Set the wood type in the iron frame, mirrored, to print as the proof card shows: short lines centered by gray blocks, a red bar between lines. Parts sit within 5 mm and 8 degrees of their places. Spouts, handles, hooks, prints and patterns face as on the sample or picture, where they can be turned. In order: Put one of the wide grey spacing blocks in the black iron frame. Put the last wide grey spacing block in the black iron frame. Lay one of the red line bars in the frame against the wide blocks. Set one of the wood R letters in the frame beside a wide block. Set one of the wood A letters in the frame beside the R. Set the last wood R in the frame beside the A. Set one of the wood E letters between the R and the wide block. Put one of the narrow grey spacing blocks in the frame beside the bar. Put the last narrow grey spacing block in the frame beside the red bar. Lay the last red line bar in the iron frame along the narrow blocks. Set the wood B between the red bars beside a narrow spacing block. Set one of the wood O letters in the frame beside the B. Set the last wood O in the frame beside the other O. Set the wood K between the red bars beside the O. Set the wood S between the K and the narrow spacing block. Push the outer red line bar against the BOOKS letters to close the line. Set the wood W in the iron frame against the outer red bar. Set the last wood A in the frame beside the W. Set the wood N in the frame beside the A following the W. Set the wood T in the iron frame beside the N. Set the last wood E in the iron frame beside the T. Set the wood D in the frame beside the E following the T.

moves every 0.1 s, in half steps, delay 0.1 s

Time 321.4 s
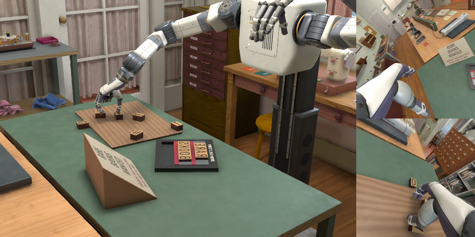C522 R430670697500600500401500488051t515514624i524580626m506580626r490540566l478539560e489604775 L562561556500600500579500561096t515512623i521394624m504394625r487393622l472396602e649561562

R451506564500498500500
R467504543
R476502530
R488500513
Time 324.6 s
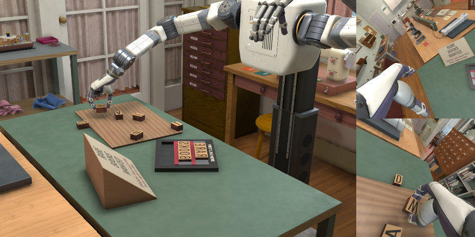C522 R421670708500600500401500486040t515518624i524573626m506573625r490541559l478541554e491600780 L562561556500600500579500561096t515512623i521394624m504394625r487393622l472396602e649561562

R557494415500502503500
R565496406499502501500
R569496398499504501500
R569496401
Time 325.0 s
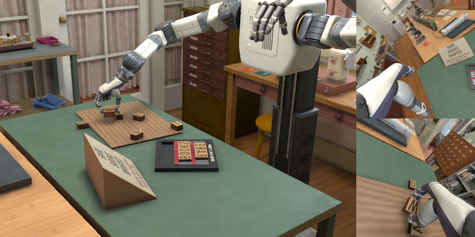C522 R432669692498600499401498487040t515518624i524573626m506573625r490541559l478541553e488605774 L562561556500600500579500561096t515512623i521394624m504394625r487393622l472396602e648561562

R571498400500502503500
R571500400500502503500e487542419
R571500397500504503500e489542413
R569500398e493540405
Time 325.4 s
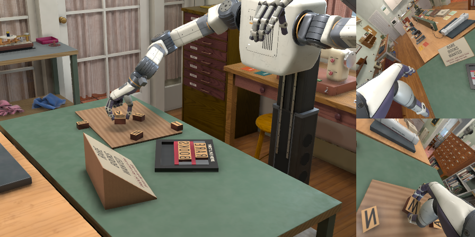C522 R448668670496600499401496490040t515518624i524573626m506573625r490541559l478541553e485616756 L562561556500600500579500561096t515512623i521394624m504394625r487393622l472396602e649561562

R571502400501502501500e499540402
R569500398500502503500e503536398
R571500400e508532395
R569500401499504501500
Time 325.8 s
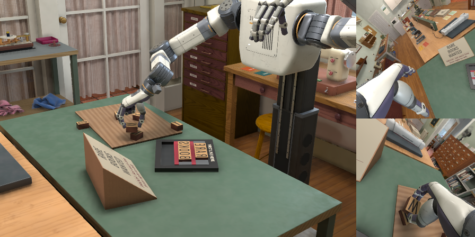C522 R460668652495600500401495491040t515518624i524573626m506573625r490541559l478541553e485622741 L562561556500600500579500561096t515512623i521394624m504394625r487393622l472396602e649561562

R571500400
R571500400500504503500
R569500398e532512389
R568502400500502503500e535506392
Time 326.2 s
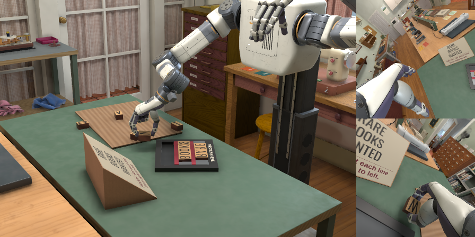C522 R473668633494600500400494494040t515518624i524573626m506573625r490541559l478541553e489628720 L562561556500600500579500561096t515512623i521394624m504394625r487393622l472396602e649561562

R568502400500502503500e542502393
R568504405500502503500e548500398
R559504416499502501500e546496412
R550506432499502501500
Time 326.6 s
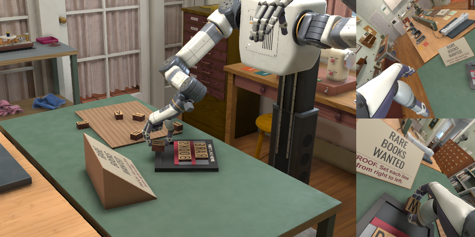C522 R486669613492600500400492495040t515518624i524573626m506573625r490541559l478541553e497628699 L562561556500600500579500561096t515512623i521394624m504394625r487393622l472396602e649561562

R533506451
R522510469
R509520484
R504526496
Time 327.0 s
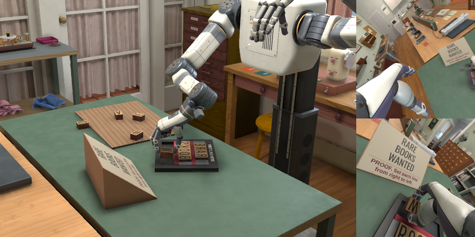C522 R493671604491600500400491496040t515518624i524573626m506573625r490541559l478541553e505628687 L562561556500600500579500561096t515512623i521394624m504394625r487393622l472396602e649561562

R500524500
R503516500
R506510500
R507508498
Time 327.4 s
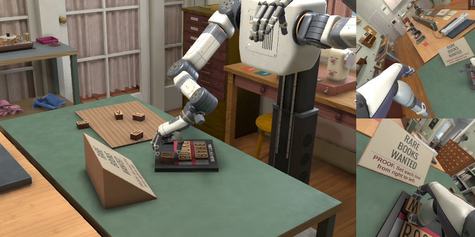C522 R493675604491600500400491496040t515518624i524573626m506573625r490541559l478541553e506629687 L562561556500600500579500561096t515512623i521394624m504394625r487393622l472396602e649561562

R503508497500502494500
R497510495501502487500
R494508495499500486500
R494508495499500489500t501505500m500498500
